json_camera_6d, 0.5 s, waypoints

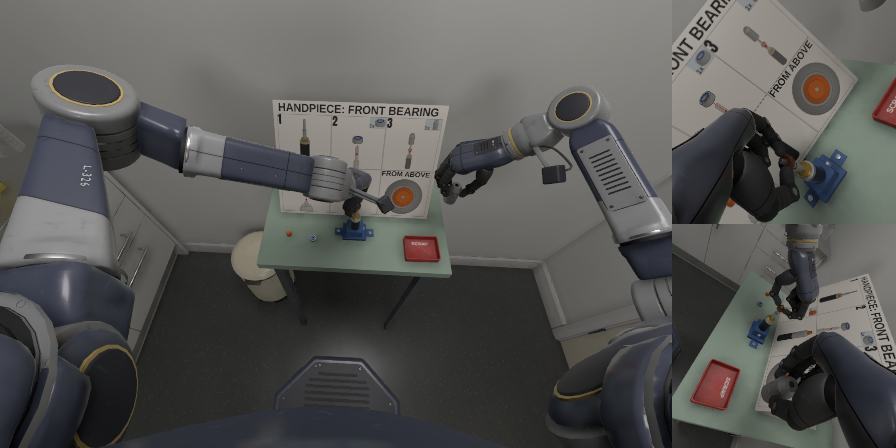R 260 -72 618, 0 52 85, -98 -19 12, 19, tips 15 31 124, 22 64 125, 4 65 125, -12 60 122, -27 61 109. L 49 -44 687, 0 52 85, -47 75 -46, 5, tips 18 -32 106, 18 -60 108, 6 -43 65, -10 -41 58, -21 -41 53. Base. Head 3 58. Camera 689, 0 -52 -85
{"right": {"position": [0.260, -0.072, 0.618], "rotation": [-0.221, 0.831, -0.510, -0.975, -0.187, 0.118], "gripper": 0.019, "thumb": [0.015, 0.031, 0.124], "index": [0.022, 0.064, 0.125], "middle": [0.004, 0.065, 0.125], "ring": [-0.012, 0.060, 0.122], "little": [-0.027, 0.061, 0.109]}, "left": {"position": [0.049, -0.044, 0.687], "rotation": [0.882, 0.402, -0.246, -0.471, 0.751, -0.462], "gripper": 0.005, "thumb": [0.018, -0.032, 0.106], "index": [0.018, -0.060, 0.108], "middle": [0.006, -0.043, 0.065], "ring": [-0.010, -0.041, 0.058], "little": [-0.021, -0.041, 0.053]}, "base": [0.000, 0.000, 0.000], "head": [0.048, 1.018]}

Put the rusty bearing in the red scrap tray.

{"right": {"position": [0.260, -0.072, 0.618], "rotation": [-0.221, 0.832, -0.509, -0.975, -0.187, 0.118], "gripper": 0.004, "thumb": [0.016, 0.045, 0.119], "index": [0.021, 0.055, 0.122], "middle": [0.004, 0.058, 0.122], "ring": [-0.012, 0.060, 0.122], "little": [-0.027, 0.061, 0.109]}, "left": {"position": [0.068, -0.051, 0.663], "rotation": [0.861, 0.434, -0.266, -0.509, 0.733, -0.451], "gripper": 0.000, "thumb": [0.018, -0.035, 0.104], "index": [0.019, -0.055, 0.105], "middle": [0.006, -0.044, 0.063], "ring": [-0.010, -0.043, 0.056], "little": [-0.021, -0.042, 0.052]}, "base": [0.000, 0.000, 0.000], "head": [0.048, 1.018]}
